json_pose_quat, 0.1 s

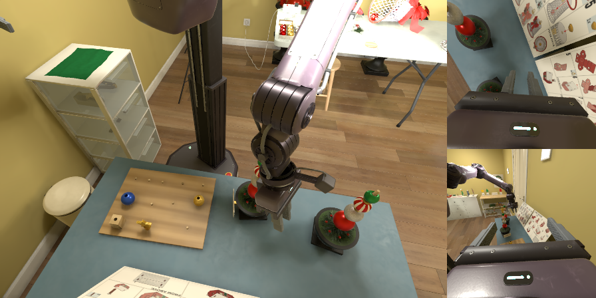R 529 -53 552, -17 98 -7, 98 17 10, 110. L 327 652 278, 9 36 -93, 99 3 11, 26. Base. Camera 560 669 765, -49 -40 -78, -65 76 1
{"right": {"position": [0.529, -0.053, 0.552], "rotation": [0.499, -0.444, -0.582, -0.464], "gripper": 0.110}, "left": {"position": [0.327, 0.652, 0.278], "rotation": [0.091, -0.678, -0.711, -0.164], "gripper": 0.026}, "base": [0.000, 0.000, 0.000]}

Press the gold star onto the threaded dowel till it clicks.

{"right": {"rotation": [0.500, -0.444, -0.581, -0.464]}, "left": {"position": [0.360, 0.612, 0.260], "rotation": [0.077, -0.643, -0.750, -0.131]}}
